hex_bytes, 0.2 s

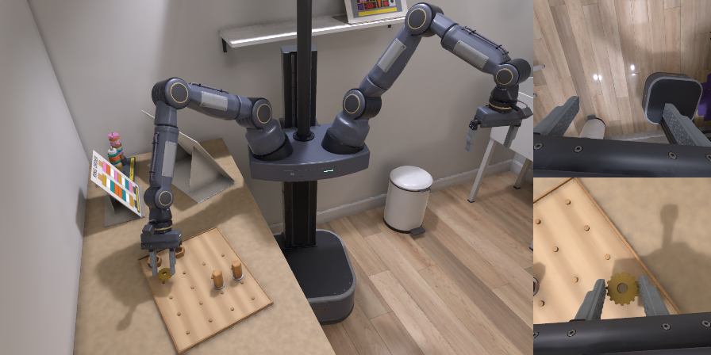R -355 866 774, 0 87 -50, -100 0 1, 43. L 645 610 1000, 0 100 0, -100 0 -8, 110. Base. Camera 1730, -3 57 82, 100 5 0

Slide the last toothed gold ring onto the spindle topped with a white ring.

6AE91F68377A80A8E7B2F800800800800800800000800800800
